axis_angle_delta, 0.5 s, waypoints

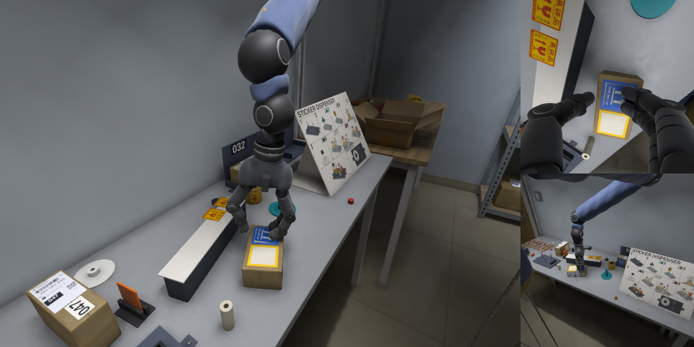R 642 -129 82, 13 4 -99, -96 -26 -13, 44, tips 0 -33 176, 15 33 177, -15 34 177. Base. Camera 487 318 458, 28 -85 -45, -95 -30 -3

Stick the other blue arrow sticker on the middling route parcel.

position: -0.2 -0.1 -0.3; rotation: 0.60 -0.44 0.67 0.1; gripper: 4.7; thumb: 0.0 0.2 0.0; index: 0.0 0.7 0.4; middle: 0.0 0.3 0.3
base: 0.0 0.0 0.0
